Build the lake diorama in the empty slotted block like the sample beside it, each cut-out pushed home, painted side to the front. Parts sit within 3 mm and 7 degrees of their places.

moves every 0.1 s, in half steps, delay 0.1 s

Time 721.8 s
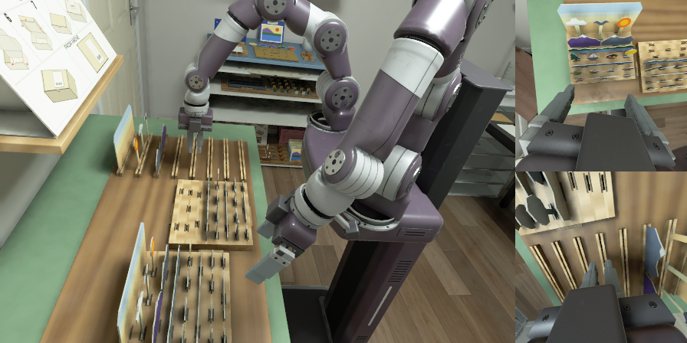C535 R470645475500600501400500491016e514534479 L514615353455589508518500598094e569512382

R503446499e503450499 L504446501e503450502
R503454499e498454499 L502454501e498452499
R502470501e496468499 L500470500e494464494
L500486500e496484495
R502496501 L502496501e500496500
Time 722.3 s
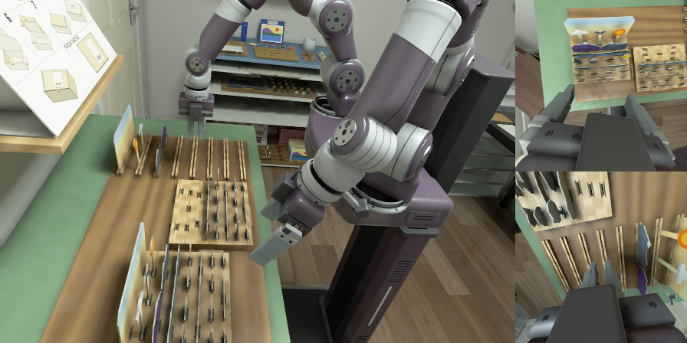C535 R470635475500600501400500491016e514523478 L515604353455589508518500598094e569500382

hold
hold
hold
B502500500
B512498501
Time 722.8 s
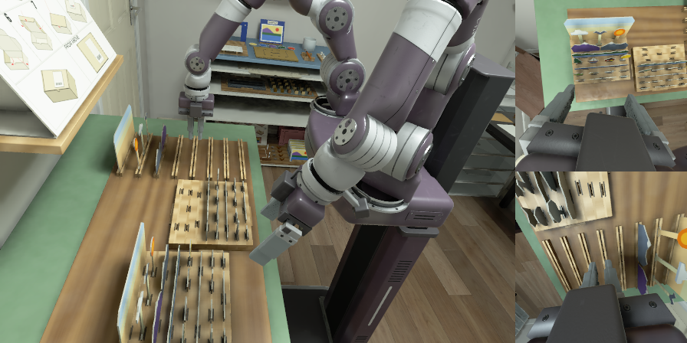C535 R470634475500600501400500491016e513523478 L515604353455589508518500598094e569500382

B527494503
B542491505
B550490506
B550490505
B543491504
